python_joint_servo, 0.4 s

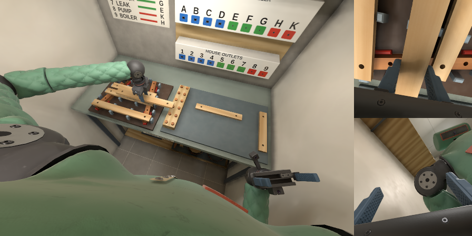R joints -33 4 0 133 0 91 21, 270 -245 1220, -19 5 98, -39 91 -12, 110. L joints 41 68 -64 118 65 -80 -42, 592 390 960, 0 0 -100, 100 -1 0, 41. Torso joints 886. Base. Camera 121 26 1631, 50 16 -85, 31 -95 0
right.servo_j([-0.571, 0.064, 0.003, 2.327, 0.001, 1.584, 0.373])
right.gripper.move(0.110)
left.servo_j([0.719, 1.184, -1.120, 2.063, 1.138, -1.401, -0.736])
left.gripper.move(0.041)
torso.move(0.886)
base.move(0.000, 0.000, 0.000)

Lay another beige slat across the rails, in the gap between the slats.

right.servo_j([-0.570, 0.064, 0.004, 2.326, 0.003, 1.583, 0.373])
left.servo_j([0.642, 1.378, -1.107, 2.049, 1.207, -1.250, -0.888])
left.gripper.move(0.032)
